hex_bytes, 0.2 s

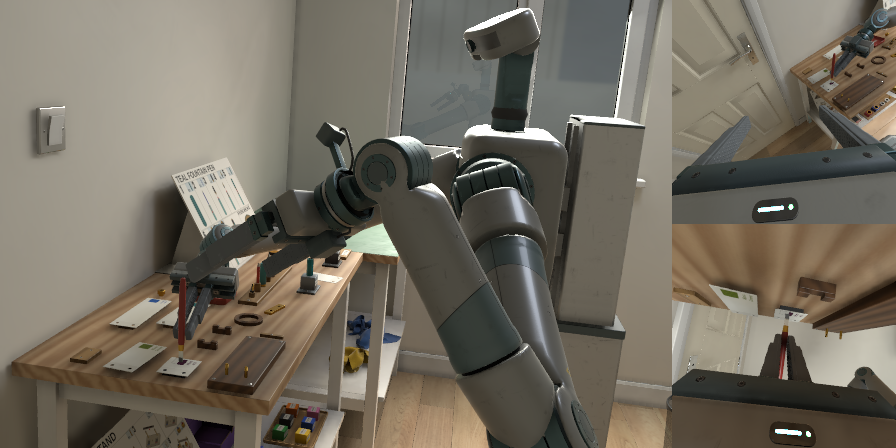R -250 502 1260, -11 42 -90, 99 0 -12, 11. L -109 261 882, -70 59 40, 59 15 79, 128. Base. Camera 1349, 1 22 98, 100 -7 0

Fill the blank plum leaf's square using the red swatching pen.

8208067BD800800800FFF800800800800800800000800800800
